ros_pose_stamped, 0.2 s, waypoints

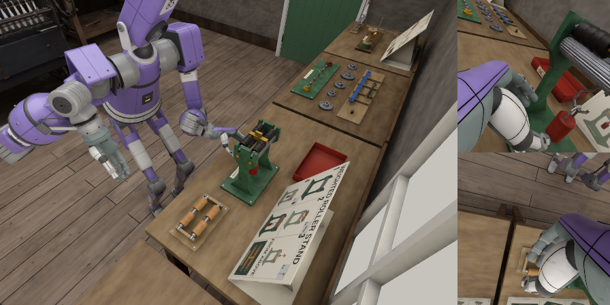R 456 -327 281, 84 -7 -54, -51 24 -83, 24, tips 15 27 124, 21 66 125, 4 66 125, -12 67 122. L 513 111 108, 85 -2 -53, -3 -100 0, 51, tips 15 -14 124, 21 -80 125, 4 -80 125, -12 -81 122. Base. Camera 955 -413 835, -47 49 -73, 70 72 3
right_pose: {position: {x: 0.4564, y: -0.3273, z: 0.2807}, orientation: {x: -0.526, y: 0.701, z: -0.318, w: 0.361}}
right_gripper: {position: 0.0238}
right_thumb: {thumb_x: 0.0148, thumb_y: 0.0275, thumb_z: 0.1242}
right_index: {index_x: 0.0210, index_y: 0.0664, index_z: 0.1254}
right_middle: {middle_x: 0.0041, middle_y: 0.0661, middle_z: 0.1249}
right_ring: {ring_x: -0.0124, ring_y: 0.0668, ring_z: 0.1217}
left_pose: {position: {x: 0.5129, y: 0.1106, z: 0.1075}, orientation: {x: 0.875, y: -0.011, z: 0.484, w: 0.007}}
left_gripper: {position: 0.0515}
left_thumb: {thumb_x: 0.0146, thumb_y: -0.0137, thumb_z: 0.1241}
left_index: {index_x: 0.0210, index_y: -0.0803, index_z: 0.1254}
left_middle: {middle_x: 0.0041, middle_y: -0.0801, middle_z: 0.1253}
left_ring: {ring_x: -0.0124, ring_y: -0.0809, ring_z: 0.1216}
base: {forward: 0.0000, left: 0.0000, turn_left: 0.000}

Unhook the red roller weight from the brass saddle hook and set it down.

right_pose: {position: {x: 0.4664, y: -0.2958, z: 0.2749}, orientation: {x: -0.471, y: 0.756, z: -0.277, w: 0.360}}
right_gripper: {position: 0.0237}
right_thumb: {thumb_x: 0.0146, thumb_y: 0.0272, thumb_z: 0.1243}
right_index: {index_x: 0.0209, index_y: 0.0659, index_z: 0.1249}
right_middle: {middle_x: 0.0041, middle_y: 0.0663, middle_z: 0.1249}
right_ring: {ring_x: -0.0125, ring_y: 0.0673, ring_z: 0.1218}
left_pose: {position: {x: 0.5130, y: 0.1107, z: 0.1078}, orientation: {x: 0.875, y: -0.011, z: 0.484, w: 0.007}}
left_gripper: {position: 0.0516}
left_thumb: {thumb_x: 0.0147, thumb_y: -0.0134, thumb_z: 0.1242}
left_index: {index_x: 0.0210, index_y: -0.0809, index_z: 0.1256}
left_ring: {ring_x: -0.0125, ring_y: -0.0812, ring_z: 0.1216}
